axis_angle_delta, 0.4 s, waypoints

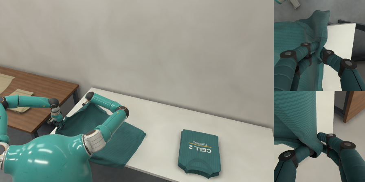R 676 -234 163, 72 6 -70, 52 62 59, 0, tips 0 -8 146, 12 4 148, -12 3 147. L 406 3 161, 3 3 -100, 65 76 4, 0, tips 0 4 147, 12 -6 147, -12 -5 148. Base. Camera -789 -265 1319, 78 -20 -60, -23 -97 2

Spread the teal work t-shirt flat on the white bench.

right position: -2.6 0.4 -0.1; rotation: 0.04 0.06 1.00 0.8; thumb: 0.0 1.8 -0.9; index: 0.0 -1.6 -0.8; middle: 0.0 -1.2 -0.5
left position: -2.9 0.0 -0.1; rotation: -0.02 0.00 1.00 0.7; thumb: 0.0 -1.8 -1.0; index: 0.0 1.4 -0.6; middle: 0.0 1.5 -0.7
base: 2.8 0.6 -0.8
